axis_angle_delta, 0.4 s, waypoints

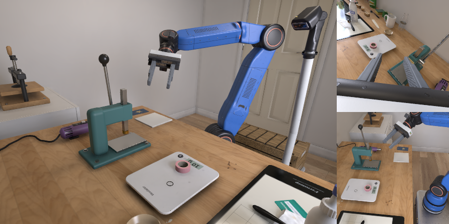R 708 -85 220, 68 54 -50, 68 -72 13, 60. Camera 1196 477 380, -65 -68 -34, -73 69 3

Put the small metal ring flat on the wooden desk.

position: 8.8 13.2 -4.0; rotation: -0.50 0.70 0.52 24.8
